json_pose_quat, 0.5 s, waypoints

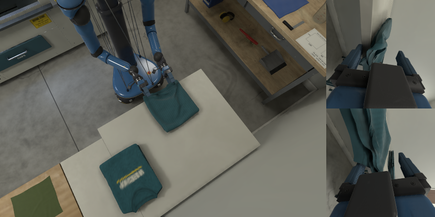R 543 -77 28, 98 0 -17, 17 1 98, 94. L 540 126 29, 98 -7 -17, 17 -1 98, 94. Base. Camera 1003 -234 1243, -26 16 -95, 52 85 0
{"right": {"position": [0.543, -0.077, 0.028], "rotation": [0.457, 0.541, 0.542, 0.452], "gripper": 0.094}, "left": {"position": [0.540, 0.126, 0.029], "rotation": [0.469, 0.560, 0.522, 0.440], "gripper": 0.094}, "base": [0.000, 0.000, 0.000]}

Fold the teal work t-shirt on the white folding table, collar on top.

{"right": {"position": [0.548, -0.077, 0.059]}, "left": {"position": [0.545, 0.126, 0.061]}}
